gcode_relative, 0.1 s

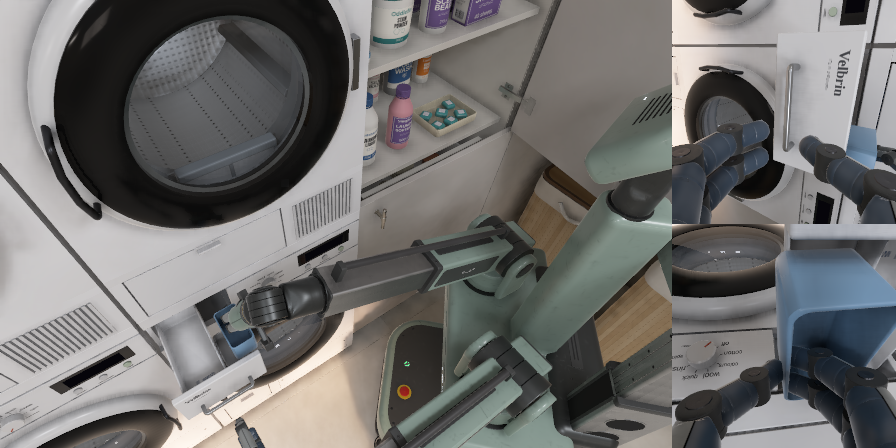R 632 161 124, 45 -28 -84, 64 76 9, 0, tips 0 -7 145, 12 7 146, -12 7 146. L 560 375 59, 63 -62 -46, 33 -33 89, 22, tips 0 20 146, 12 -19 146, -12 -19 147. Camera 334 535 959, 13 -62 -77, -98 -20 -1

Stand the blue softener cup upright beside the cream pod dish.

T1 G91 G1 X-5.9 Y-11.1 Z8.6 A0.4 B0.3 C3.3 S0.0
T2 G91 G1 X0.0 Y0.0 Z0.0 A0.0 B0.0 C0.0 S22.3
